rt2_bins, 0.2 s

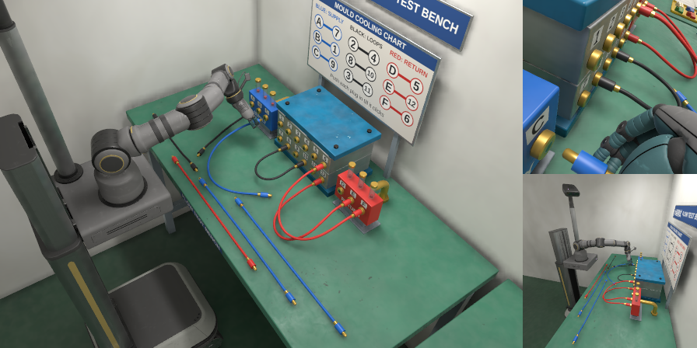R 597 97 95, 39 15 -91, -11 -97 -20, 11, tips 14 27 104, 20 52 105, 5 50 104. Base. Camera -99 -1032 1190, 38 58 -72, 84 -55 0

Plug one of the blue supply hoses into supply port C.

0 128 128 128 128 128 128 255 128 124 130 129 130 129 128 131 129 128 128 128
